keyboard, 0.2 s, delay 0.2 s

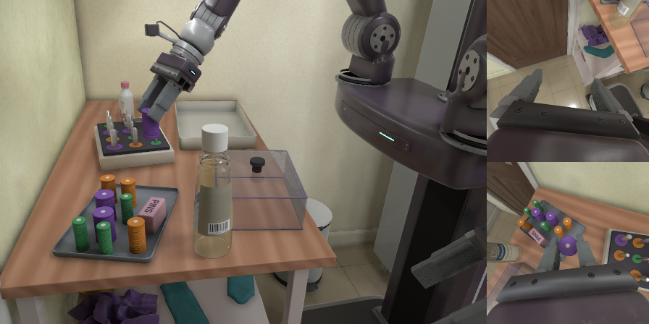R -176 262 768, -49 75 -44, -67 0 74, 34. L 223 310 322, -68 73 11, 26 11 96, 94. Camera 440, 2 43 90, 100 -5 0

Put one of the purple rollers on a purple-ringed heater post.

R> a21 w44 e4 x5
